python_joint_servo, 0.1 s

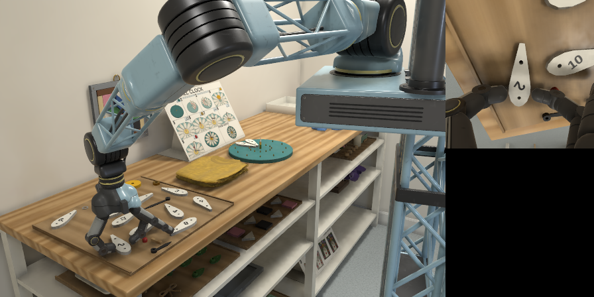R joints -70 86 -56 102 92 57 90, 604 286 17, -2 -2 -100, -51 -86 3, 37, tips 0 -31 158, 30 123 159, 0 29 160, -30 125 157. Torso joints 744. Base. Camera 4 1023 583, 37 -87 -32, -93 -38 -3
arm.servo_j([-1.225, 1.507, -0.985, 1.783, 1.599, 0.991, 1.571])
arm.gripper.move(0.037)
arm.move_thumb(0.000, -0.031, 0.158)
arm.move_index(0.030, 0.123, 0.159)
arm.move_middle(0.000, 0.029, 0.160)
arm.move_ring(-0.030, 0.125, 0.157)
torso.move(0.744)
base.move(0.000, 0.000, 0.000)

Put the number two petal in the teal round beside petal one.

arm.gripper.move(0.032)
arm.move_thumb(0.000, -0.027, 0.158)
arm.move_index(0.030, 0.125, 0.157)
arm.move_middle(0.000, 0.025, 0.160)
